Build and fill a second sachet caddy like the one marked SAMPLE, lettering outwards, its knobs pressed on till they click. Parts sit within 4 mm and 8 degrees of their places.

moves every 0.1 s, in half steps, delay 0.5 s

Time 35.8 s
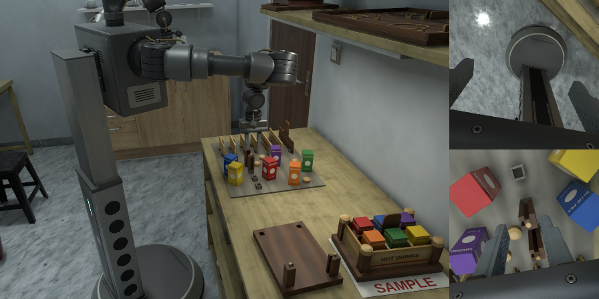C527 R520663560500600500401500484036e537567508 L427594635500600500561500421110e389498677

hold
R498516499
R499532497
R499548497
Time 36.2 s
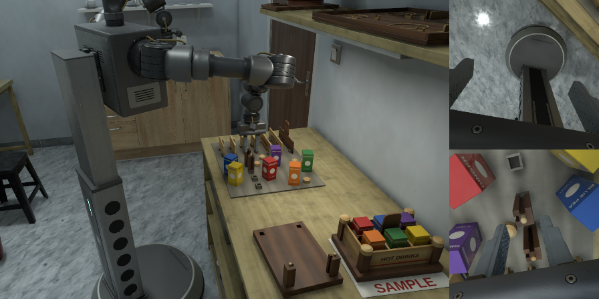C527 R519667562500600500402500481036e537571512 L428594634500600500561500421110e389498677

R503550499
R500544500
R500532500
R499516502
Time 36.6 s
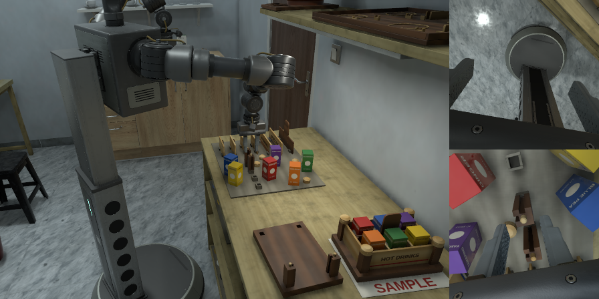C527 R519668563500600500402500481036e537571512 L427594635500600500561500421110e389498677

hold
R500500500
R500500500501500498464
hold
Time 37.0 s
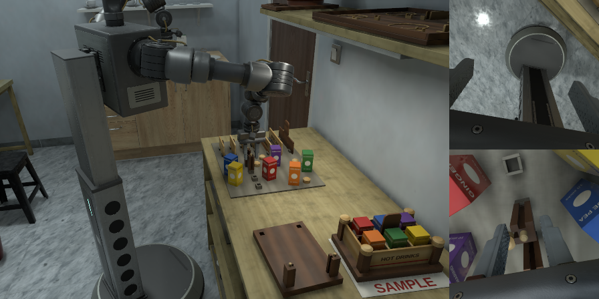C527 R519677562499600500402499481036e535577512 L428594635500600500561500421110e389498677

hold
hold
R500496500
R500484500
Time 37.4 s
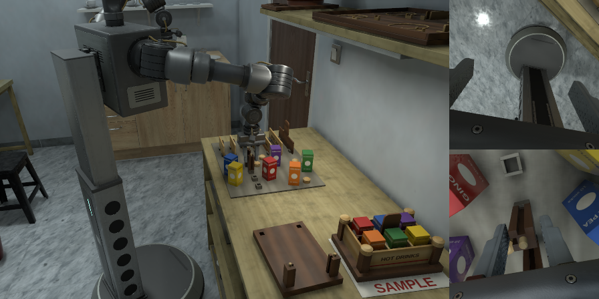C527 R519679562500600500402500481036e535579513 L427594635500600500561500421110e389498677

R500470500e505476498
R498452499e508462494
R499440496
R501440485
R501452466499500502500
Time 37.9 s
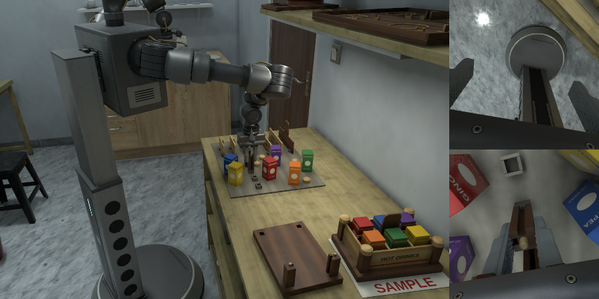C527 R519679562500600500402500481023e535579513 L427594635500600500561500421110e389498677

R500472437
R500490407
R501502386500498500500
R500504377
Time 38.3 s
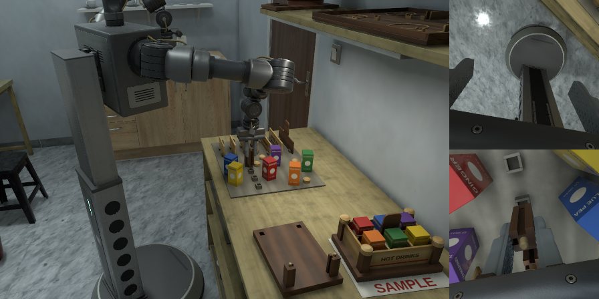C527 R519671562501600500402501481023e536573512 L428594635500600500561500421110e389498677

R499504373500498500500e474488371
R498502375500498500500
R500502377
R500502375
